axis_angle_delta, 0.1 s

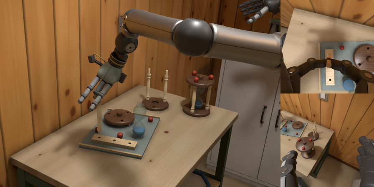R 489 -196 1271, 67 50 -55, 66 -73 15, 126, tips 0 -75 145, 23 74 147, 0 74 147, -23 74 147. L 612 547 1031, 34 24 -91, 42 -91 -8, 4, tips 0 14 129, 23 -95 136, 0 -7 130, -23 -95 136. Base. Camera -293 1260 1558, 64 -65 -40, -70 -71 5

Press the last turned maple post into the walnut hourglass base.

right position: 0.0 0.0 0.0
left position: 0.0 0.1 0.0; gripper: 0.0; thumb: 0.0 -1.8 -1.1; index: 0.0 0.6 0.4; middle: 0.0 2.7 -2.1; ring: 0.0 0.7 0.5
base: 0.0 0.0 0.0
